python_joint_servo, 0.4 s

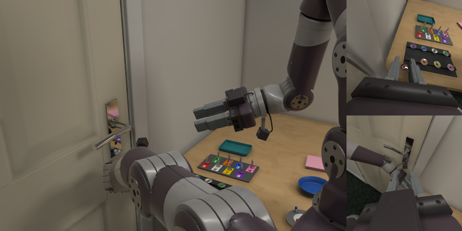R joints 52 9 19 136 -80 -68 -4, 403 -295 242, 88 36 -32, 46 -82 33, 34. L joints -34 87 0 36 76 48 71, 525 -316 26, -2 -85 -53, -100 3 0, 27. Torso joints 659. Camera 91 386 560, 46 -81 -38, -87 -49 -2
right.servo_j([0.904, 0.149, 0.330, 2.382, -1.396, -1.188, -0.070])
right.gripper.move(0.034)
left.servo_j([-0.591, 1.513, 0.008, 0.636, 1.320, 0.835, 1.241])
left.gripper.move(0.027)
torso.move(0.659)

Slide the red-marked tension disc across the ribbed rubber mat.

left.servo_j([-0.589, 1.512, 0.014, 0.639, 1.327, 0.840, 1.226])
